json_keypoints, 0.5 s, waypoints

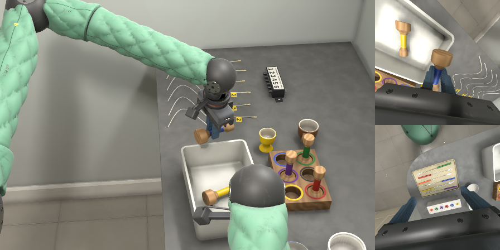R 635 92 299, 0 0 -100, 0 100 0, 110. L 605 629 144, -4 13 -99, -46 88 13, 17. Camera 527 -444 1131, 1 74 -67, 100 -2 -1
{"right": {"points": [635.4, 92.4, 419.0, 635.1, 27.3, 299.1, 635.0, 157.3, 298.9]}, "left": {"points": [610.1, 613.5, 262.6, 596.9, 644.7, 146.1, 613.7, 612.7, 141.3]}}

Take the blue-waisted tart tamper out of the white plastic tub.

{"right": {"points": [635.4, 92.9, 419.1, 635.1, 27.5, 299.3, 635.1, 157.5, 298.9]}, "left": {"points": [606.2, 697.9, 224.1, 596.5, 709.8, 104.6, 611.3, 696.3, 103.8]}}
